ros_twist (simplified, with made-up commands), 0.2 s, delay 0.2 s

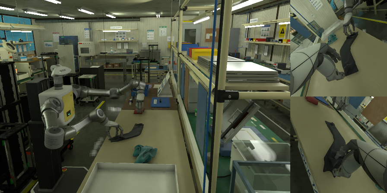R 530 -206 836, 5 4 -100, 85 52 6, 47, tips 14 21 134, 26 71 137, 7 97 136, -11 98 132. L 697 107 931, 1 -8 -100, -4 100 -8, 44, tips 14 -21 134, 25 -81 136, 7 -81 135, -11 -81 132. Base. Camera 840 -1691 1560, -5 96 -27, 100 4 -1

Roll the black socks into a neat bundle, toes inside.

right_twist: {linear: {x: 0.000, y: 0.000, z: 0.000}, angular: {x: 0.00, y: 0.00, z: 0.00}}
right_gripper: {position: 0.045}
right_thumb: {thumb_x: 0.000, thumb_y: 0.000, thumb_z: 0.000}
right_index: {index_x: 0.000, index_y: 0.000, index_z: 0.000}
right_middle: {middle_x: 0.000, middle_y: 0.000, middle_z: 0.000}
right_ring: {ring_x: 0.000, ring_y: 0.000, ring_z: 0.000}
left_twist: {linear: {x: 0.000, y: 0.000, z: 0.000}, angular: {x: 0.00, y: 0.00, z: 0.00}}
left_gripper: {position: 0.044}
left_thumb: {thumb_x: 0.000, thumb_y: 0.000, thumb_z: 0.000}
left_index: {index_x: 0.000, index_y: 0.000, index_z: 0.000}
left_middle: {middle_x: 0.000, middle_y: 0.000, middle_z: 0.000}
left_ring: {ring_x: 0.000, ring_y: 0.000, ring_z: 0.000}
cmd_vel: {linear: {x: 0.000, y: 0.000}, angular: {z: 0.00}}
